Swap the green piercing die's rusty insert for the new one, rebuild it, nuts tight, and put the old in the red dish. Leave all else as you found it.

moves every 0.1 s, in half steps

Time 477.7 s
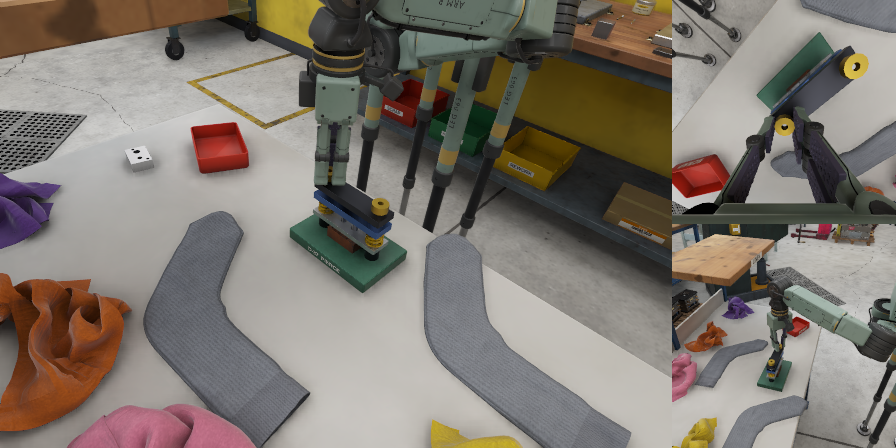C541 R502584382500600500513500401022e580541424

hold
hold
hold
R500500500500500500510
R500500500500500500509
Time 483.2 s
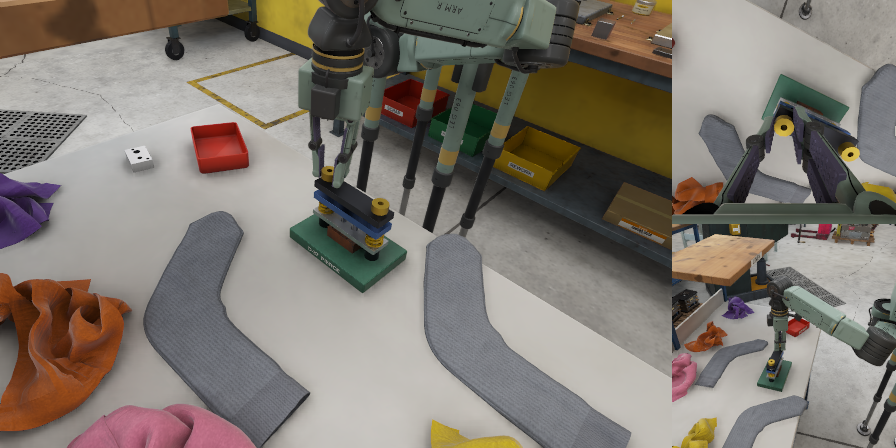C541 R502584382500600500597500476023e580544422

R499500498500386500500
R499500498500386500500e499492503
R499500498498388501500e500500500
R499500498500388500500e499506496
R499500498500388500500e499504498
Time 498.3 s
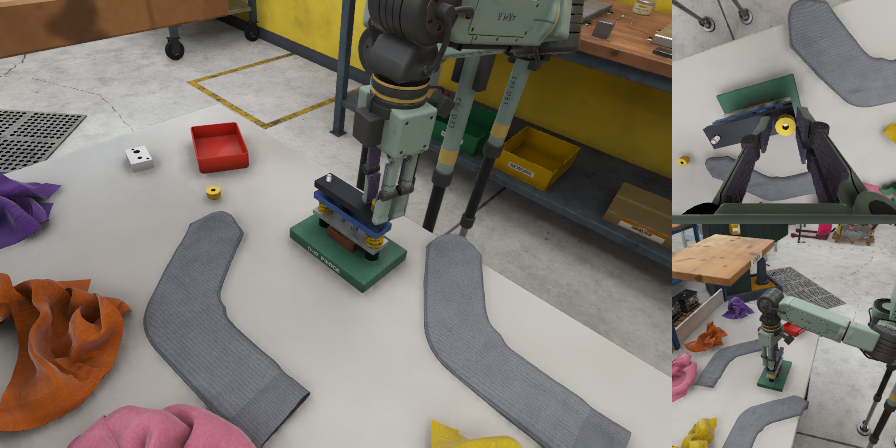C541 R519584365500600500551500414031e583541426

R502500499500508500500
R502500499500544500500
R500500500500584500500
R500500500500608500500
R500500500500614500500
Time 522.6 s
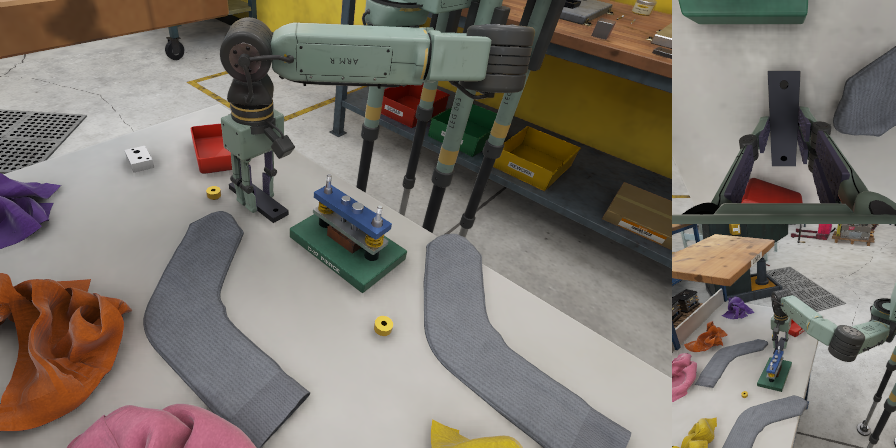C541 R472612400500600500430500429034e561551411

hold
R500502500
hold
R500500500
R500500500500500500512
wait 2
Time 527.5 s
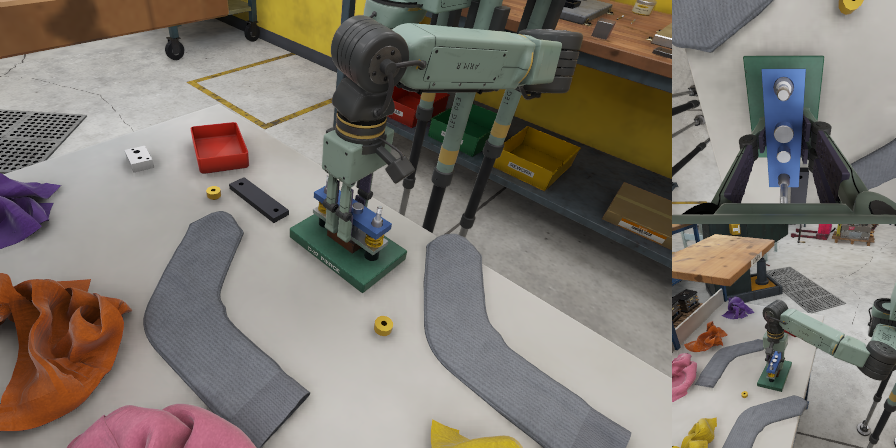C541 R510601373500600500430500429034e585554422

hold
R500480500
R500462500
R500442500
R500438500
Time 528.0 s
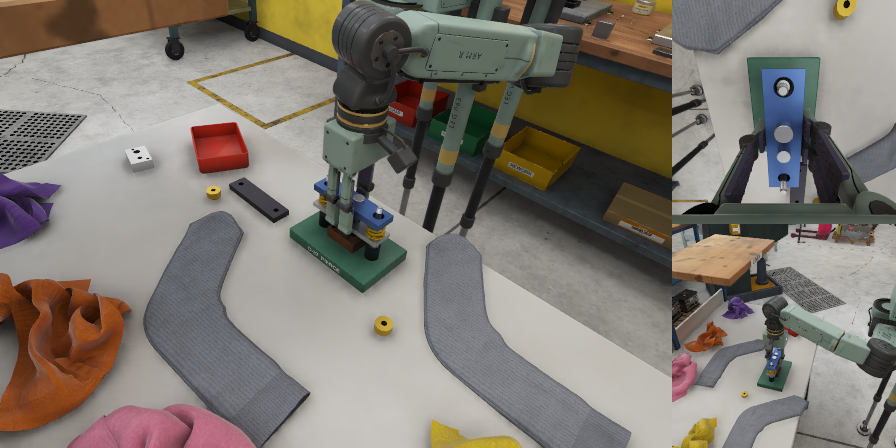C541 R511595373500600500430500429034e584551422

R500428500
R498432501
R497434505
R496440512e488480502
R482444540e494478506
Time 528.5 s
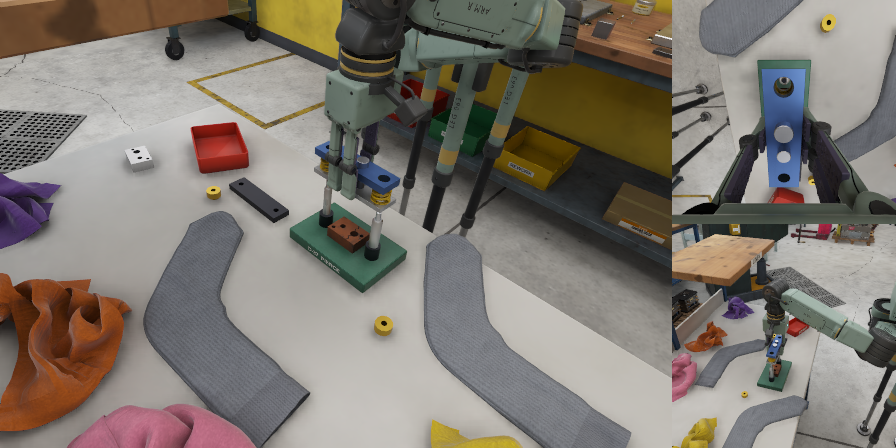C541 R510580374500600500430500429034e582544423

R467458572
R456476595
R452496601
R453520598
R457540593
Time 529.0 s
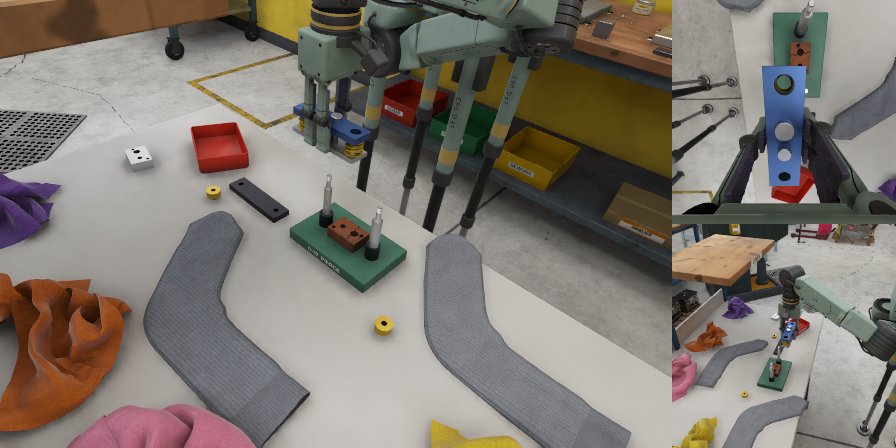C541 R500577396500600499430500429034e582539426

R461560585
R464576575
R472588560e496530482
R479596549e495536480
R486592534
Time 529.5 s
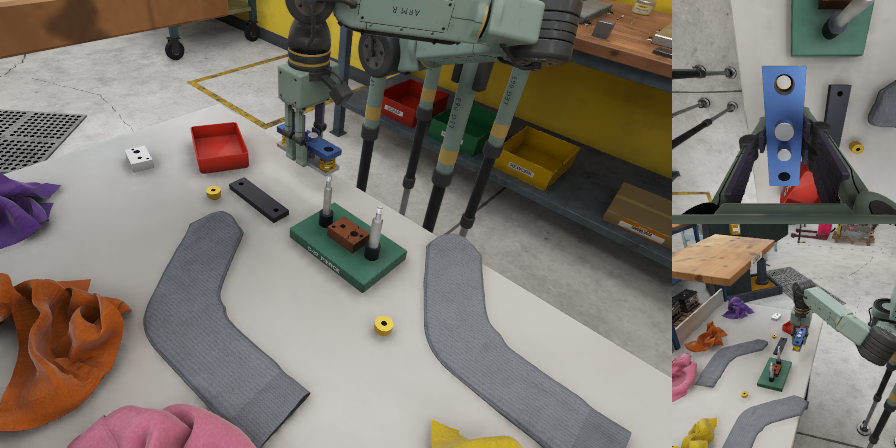C541 R491598414500600500430500429034e581544423

R492576520
R497554510
R499530503
R500512500
hold
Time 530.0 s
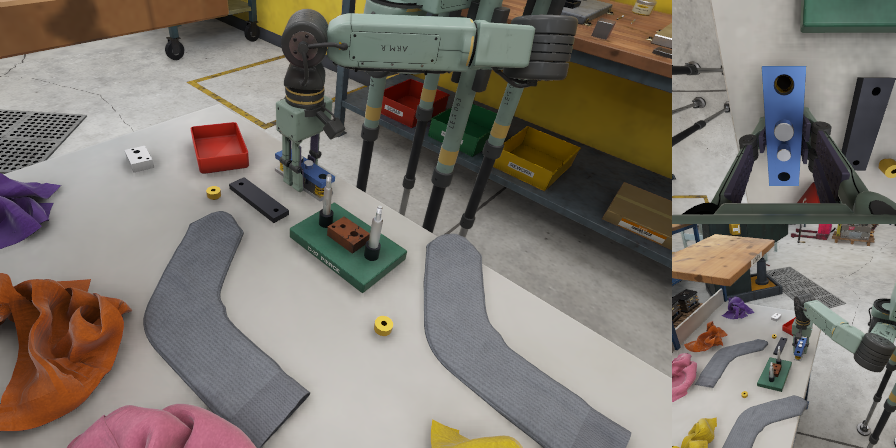C541 R490612417500600500430500429034e581549421

hold
R500496500
R500500500500500500512
hold
hold
hold
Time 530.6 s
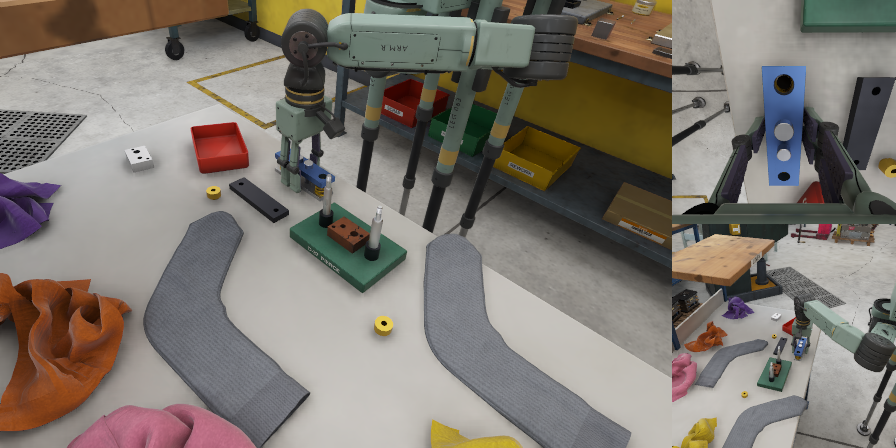C541 R490612417500600500430500429046e581549421

R500496500
R500480500
R500458500
R501440502
R501428497
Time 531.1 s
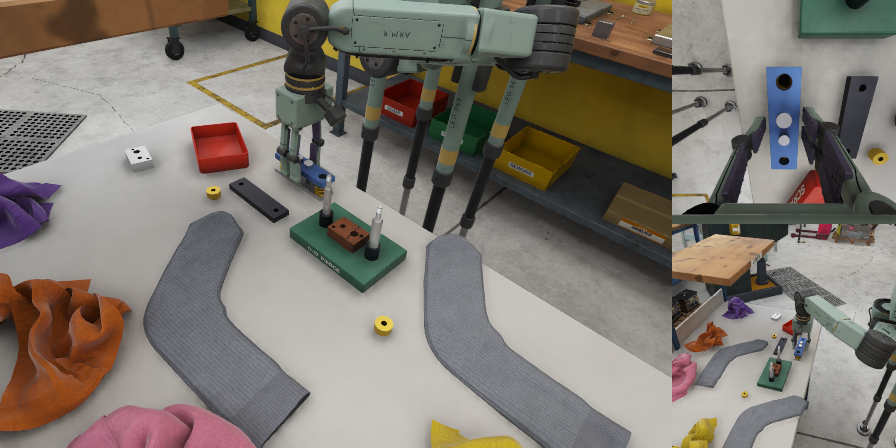C541 R490604417500600500430500429046e581546422

R508424485
R514422468500500500512
R526424447e508488510
R533428430e506494506
R539442415
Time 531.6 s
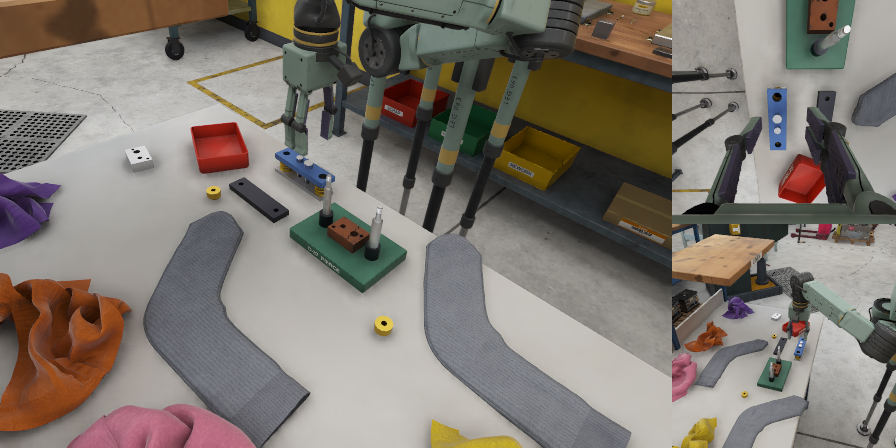C541 R495585407500600500430500429058e582541425

R544456407
R547476402
R548490397
R545506402
R541524414
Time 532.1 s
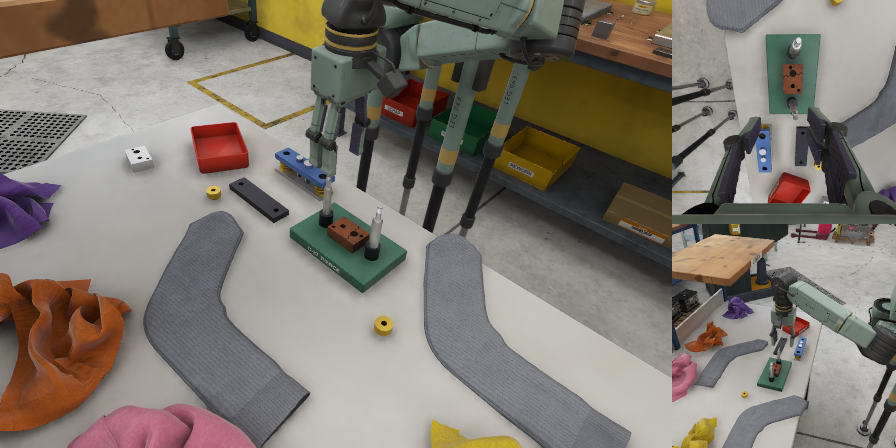C541 R506579382500600501430500429058e582543424

R528558440
R516586465
R506586485e514548491
R503564495
R500536500500498500500
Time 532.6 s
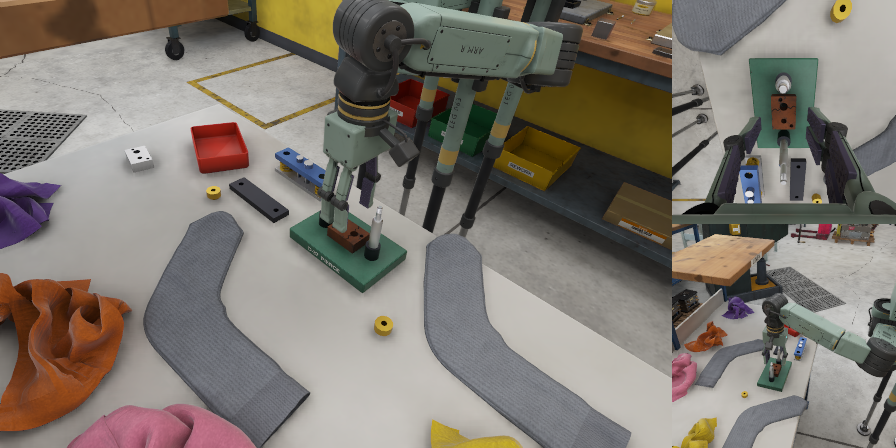C541 R511596373500600500430500429058e584553422

hold
hold
hold
R500520500
R500538500
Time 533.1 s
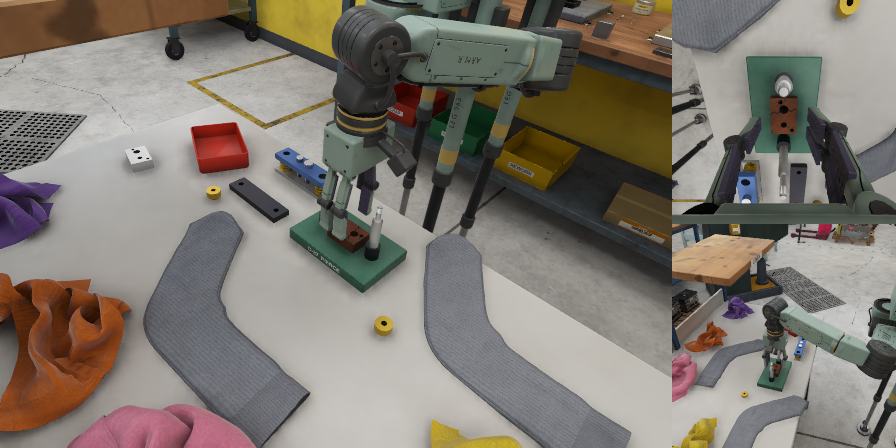C541 R510600373500600500430500428058e585554422

R502544499
R500530500
R500516500
R500506500
hold
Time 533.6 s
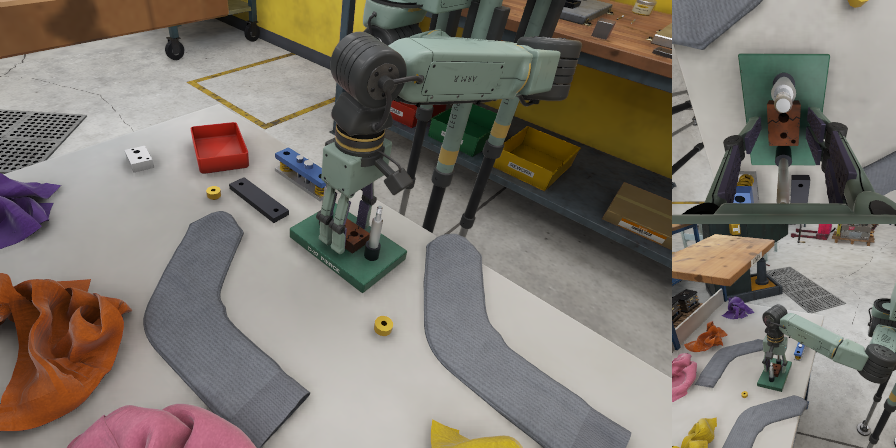C541 R510605373500600500430500428058e586557422

R500500500500500500469
hold
hold
hold
hold
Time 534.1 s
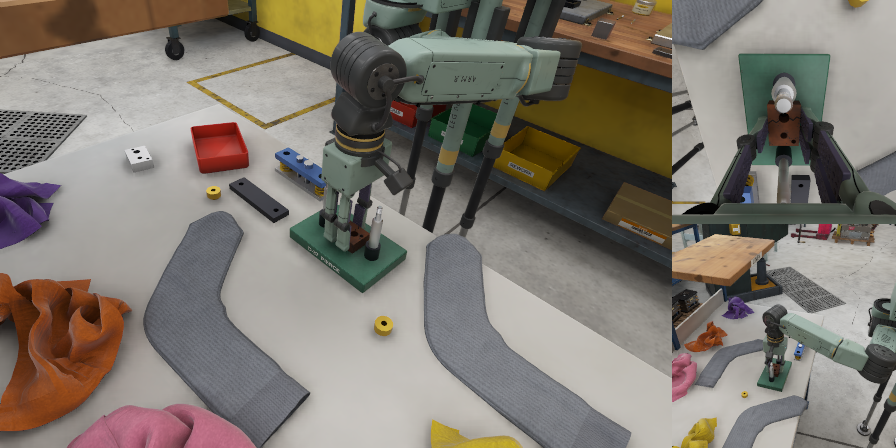C541 R511605373500600500430500428038e586557422

hold
hold
hold
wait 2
R500496500
R500492500
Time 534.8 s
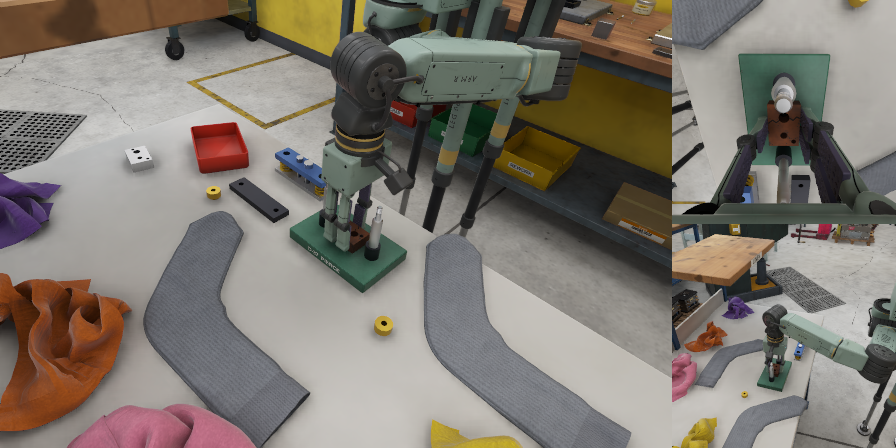C541 R511605373500600501430500428038e586557422

R500488500
R500484500
R500482500
R500484500
R500484500
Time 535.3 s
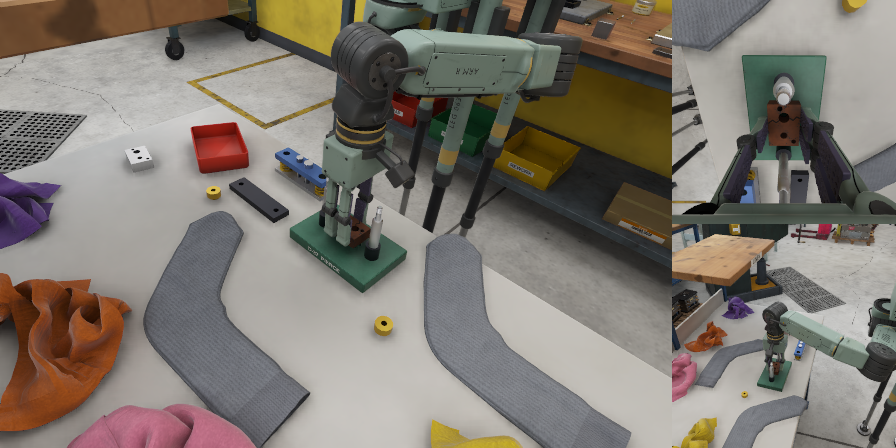C541 R511602373500600500431500428038e585555422

R500484500
R500486500
R500492500
hold
hold
R501478502
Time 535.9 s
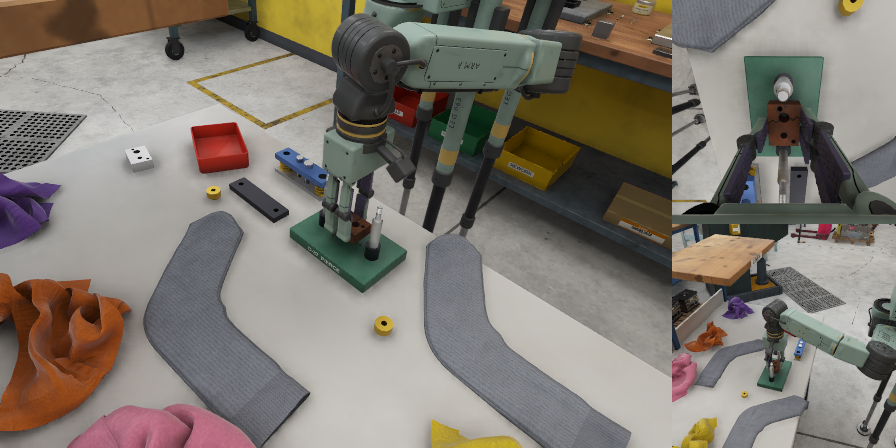C541 R511600373500600500430500428038e585554422

R500454500
R500436500
R500430500
R500426500
R495426504500502500500
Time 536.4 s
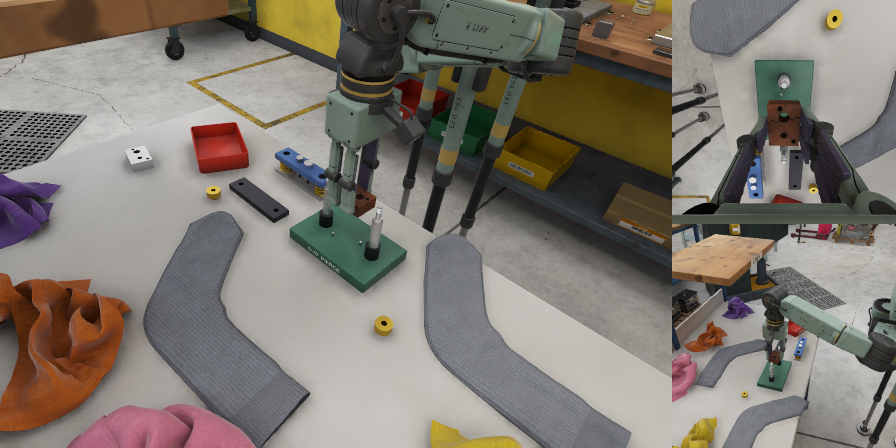C541 R511585373500600500431500428038e582547423

R477442525500506500500
R453460548500512500500
R433482565499514498500
R422496575500516500500e470492485
R418506581500514500500
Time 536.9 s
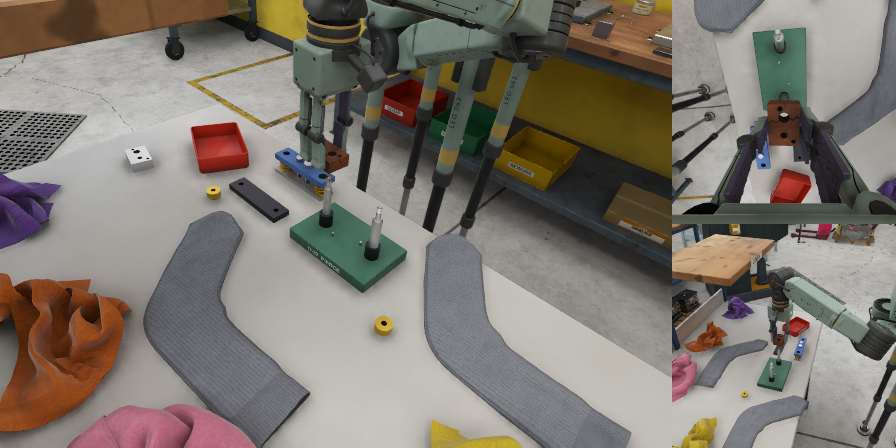C541 R498577385500600500424500435038e577541422

R421512579501514502500
R421516579501514502500
R421518578501514502500
R421520578502514499500
R419522578502514499500e437496477
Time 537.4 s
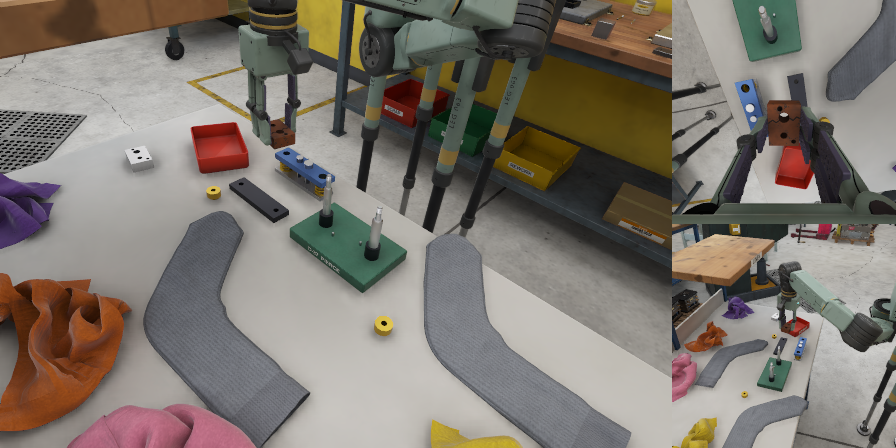C541 R478581406500600500416500445038e565538418

R421526578500514500500e435498478
R423528577501514502500e431504477
R423530577501514502500e421526468
R424534574501514502500e415534468
R425542572500514500500
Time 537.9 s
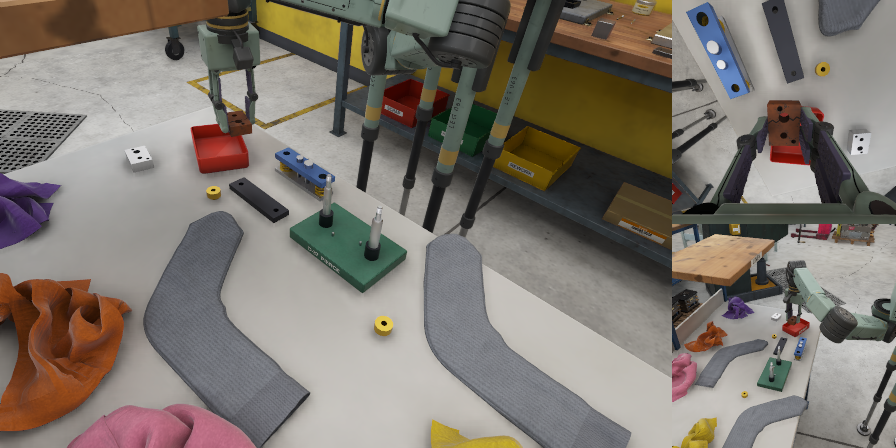C541 R458589426500600500410500456038e546542411

R432546567500514500500
R452546550501512502500
R472540529501508502500
R489524510
R497508503
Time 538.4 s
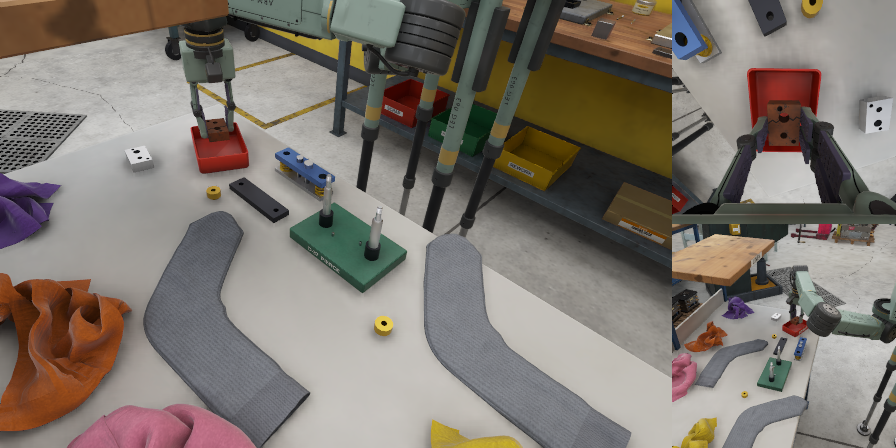C541 R447599437500600500407500464038e532544409

hold
R502498499500502500500
hold
R500498500500500500500
R500500500
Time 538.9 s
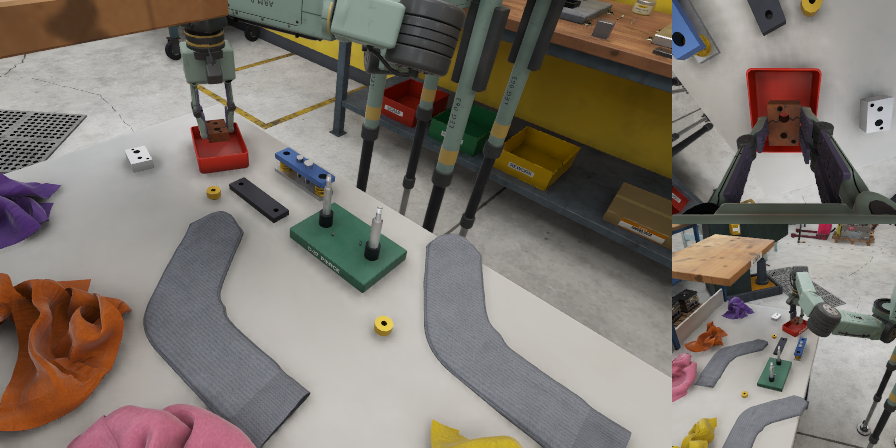C541 R447600437500600500407500464038e533544409

R499512498
R501528496
R501538497
R500540500
R500532500
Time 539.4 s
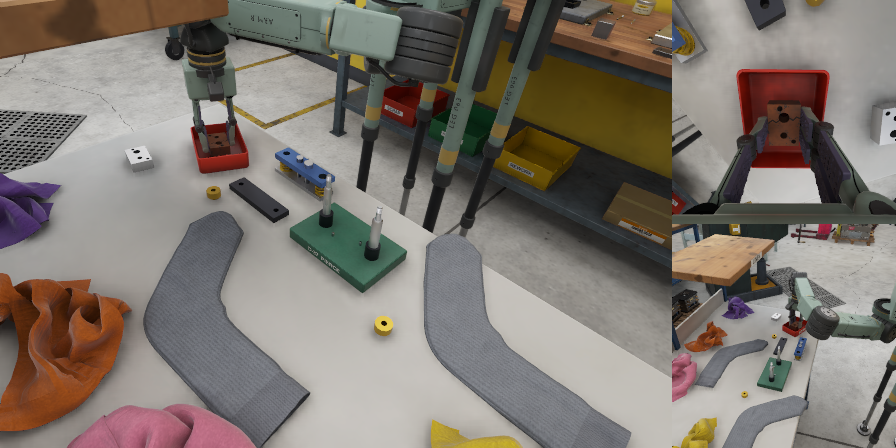C541 R447608436500600500407500464038e533547408

R500520500
R500508500
hold
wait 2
R500500500500500500510
R500500500500500500509
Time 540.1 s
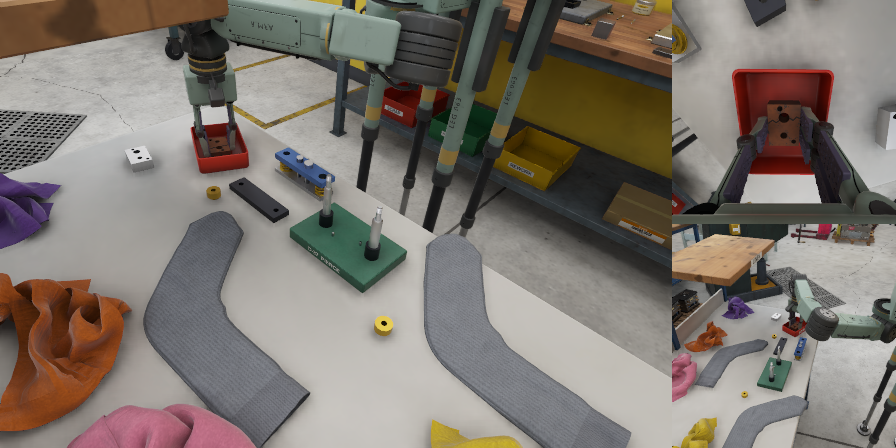C541 R447609436500600500407500464039e533548407

hold
hold
R500496500
R500480500
R498464501
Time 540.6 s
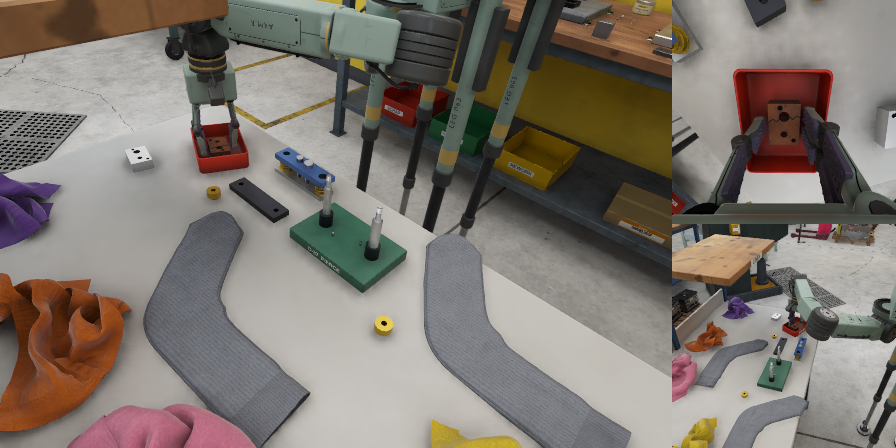C541 R447608436500600500407500464047e533548407

R489450498500498500500e491484505
R476446491500494500500
R445460481500490500500
R419482473500488500513
R403498470500488500500
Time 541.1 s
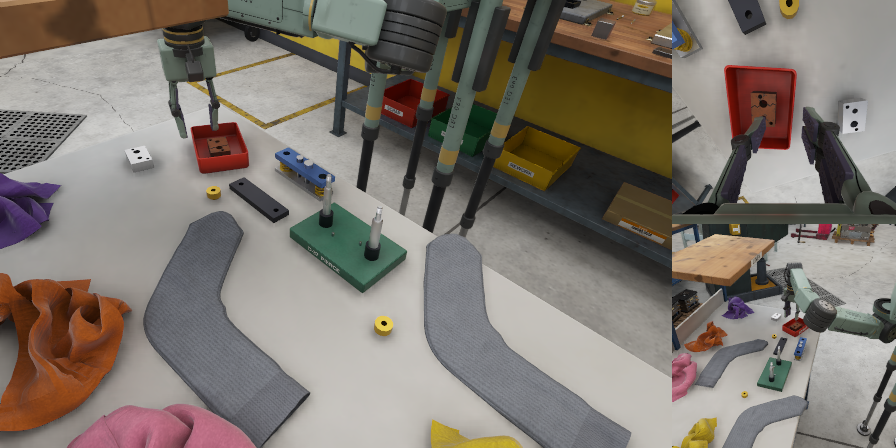C541 R437598433500600501409500459047e524544409

R402506468498488501500
R402508468498486501500
R409514469498486501500
R433520476498488501500
R455524486499492503500
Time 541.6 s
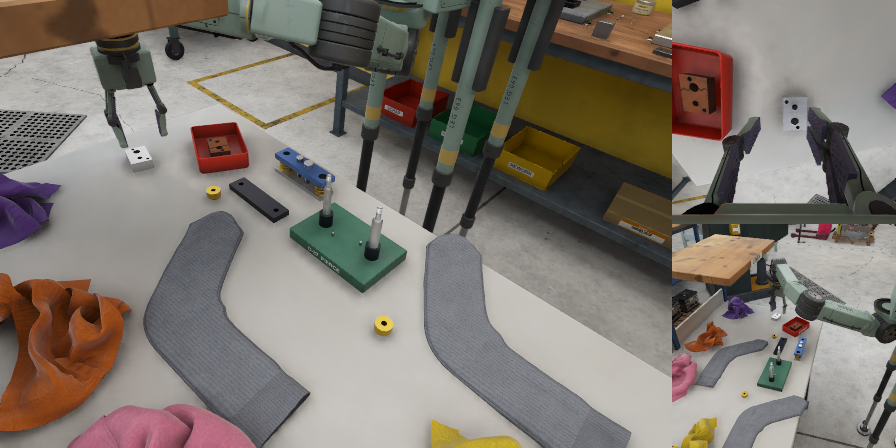C541 R414600426501600500414501449060e503546414

R478516493499496503500
R492508496
hold
hold
R501520497500498500500
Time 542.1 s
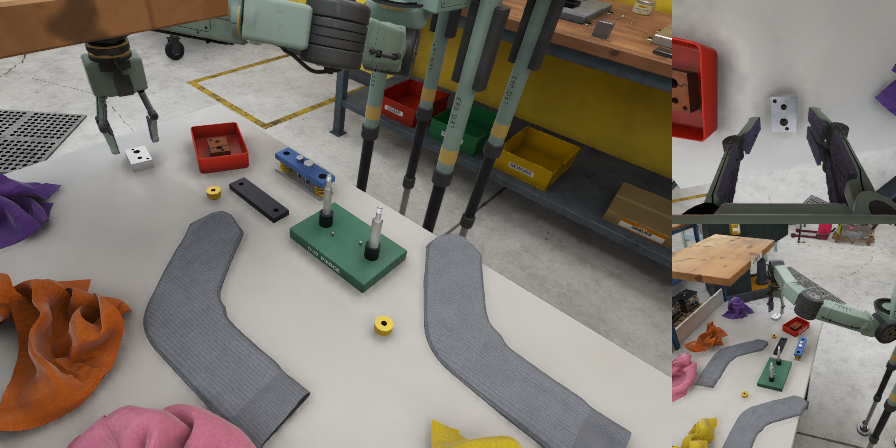C541 R411602425500600500415500447060e501547414

R503538497
R503544497e503526490
R502532499
R500518500
hold
